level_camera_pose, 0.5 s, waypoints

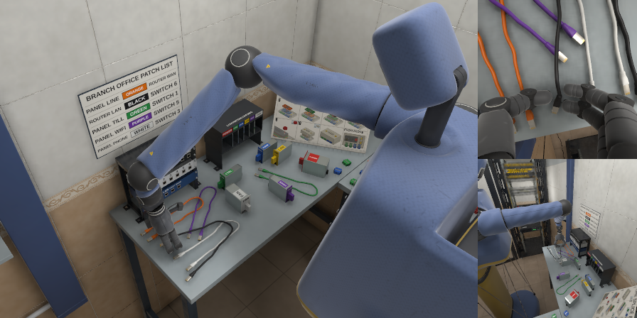R -231 1192 883, 14 99 6, 46 -1 -89, 17, tips 0 -20 158, 15 19 160, -15 19 160. Base. Camera 1205, 0 67 74, 100 -1 0
R442798471514599506546499411017t500500500i500500500m500500500 B500500500

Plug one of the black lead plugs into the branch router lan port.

R442797470522597509541500409017i500499500m500500501
